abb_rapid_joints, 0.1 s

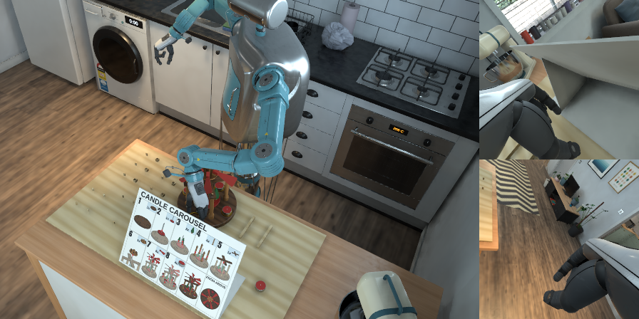R joints 74 83 -75 141 55 -72 63, 367 -300 1202, -1 0 -100, 100 0 -1, 10, tips 15 29 125, 15 65 125, 7 44 74. L joints 55 75 -77 111 48 -103 157, 344 502 1072, 17 9 -98, 42 -91 -1, 35, tips 15 -13 124, 15 -81 125, 7 -43 74. Torso joints 508. Base. Camera 476 1395 2264, -21 -68 -70, -97 22 8
T_ROB_R: MoveAbsJ [73.8,82.6,-74.7,141.2,54.7,-72.3,63.2], vmax, fine, tool0;
T_ROB_R: g_MoveTo 10.0;
T_ROB_R: Set_thumb [15.2,29.3,124.6];
T_ROB_R: Set_index [15.0,64.8,125.3];
T_ROB_R: Set_middle [6.6,43.8,74.1];
T_ROB_L: MoveAbsJ [55.0,74.6,-77.2,110.7,48.0,-102.7,157.4], vmax, fine, tool0;
T_ROB_L: g_MoveTo 34.6;
T_ROB_L: Set_thumb [15.0,-12.8,124.3];
T_ROB_L: Set_index [14.9,-81.5,125.4];
T_ROB_L: Set_middle [6.6,-43.3,74.2];
Set_torso [508.2];
Set_base [0.0,0.0,0.0];

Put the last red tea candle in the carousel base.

T_ROB_R: MoveAbsJ [73.7,82.5,-74.8,141.1,54.5,-72.3,63.2], vmax, fine, tool0;
T_ROB_R: Set_thumb [15.3,29.4,124.6];
T_ROB_R: Set_index [14.9,64.6,125.2];
T_ROB_R: Set_middle [6.6,43.9,74.3];
T_ROB_L: MoveAbsJ [51.3,81.9,-78.7,113.9,47.1,-97.9,166.1], vmax, fine, tool0;
T_ROB_L: g_MoveTo 34.7;
T_ROB_L: Set_thumb [15.1,-12.4,124.3];
T_ROB_L: Set_index [14.9,-81.7,125.4];
T_ROB_L: Set_middle [6.6,-43.3,74.4];
Set_base [0.1,0.0,0.0];
